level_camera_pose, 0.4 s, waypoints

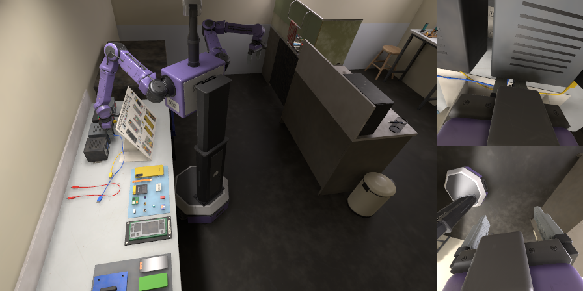R 304 828 1728, 0 100 0, 69 0 72, 94. L -621 1099 1149, 1 100 0, -18 0 98, 16. Base. Camera 1154, 4 71 70, 100 -6 0
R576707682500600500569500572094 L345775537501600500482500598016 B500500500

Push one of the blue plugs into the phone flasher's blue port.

L345775537501600500481500598032 B500500499
